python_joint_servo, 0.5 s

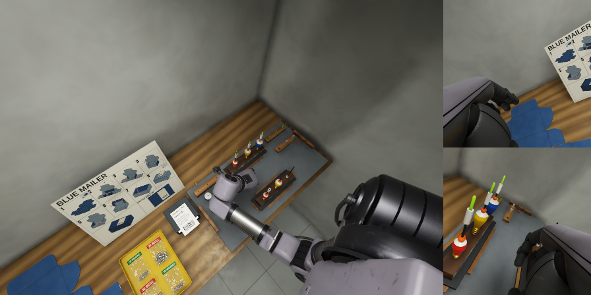R joints -11 -5 94 -43 -94 114, 304 -357 156, 9 -7 -99, -37 -93 3, 17, tips 15 25 108, 23 69 110, 5 44 74, -11 40 66, -27 38 59. L joints 3 26 131 21 -94 17, 450 340 395, 0 0 -100, -100 0 0, 96, tips 15 12 123, 26 -105 124, 5 -106 125, -16 -106 122, -40 -102 103. Torso joints 751. Base. Head -54 60. Camera 199 -54 987, 29 -40 -87, -81 -58 0
right.servo_j([-0.189, -0.088, 1.648, -0.749, -1.636, 1.998])
right.gripper.move(0.017)
right.move_thumb(0.015, 0.025, 0.108)
right.move_index(0.023, 0.069, 0.110)
right.move_middle(0.005, 0.044, 0.074)
right.move_ring(-0.011, 0.040, 0.066)
right.move_little(-0.027, 0.038, 0.059)
left.servo_j([0.052, 0.452, 2.284, 0.370, -1.635, 0.290])
left.gripper.move(0.096)
left.move_thumb(0.015, 0.012, 0.123)
left.move_index(0.026, -0.105, 0.124)
left.move_middle(0.005, -0.106, 0.125)
left.move_ring(-0.016, -0.106, 0.122)
left.move_little(-0.040, -0.102, 0.103)
torso.move(0.751)
base.move(0.000, 0.000, 0.000)
head.move(-0.948, 1.052)

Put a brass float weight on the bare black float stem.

right.servo_j([-0.043, -0.079, 1.428, -0.681, -1.668, 2.219])
right.gripper.move(0.014)
right.move_thumb(0.015, 0.026, 0.108)
right.move_index(0.022, 0.066, 0.110)
right.move_little(-0.027, 0.037, 0.059)
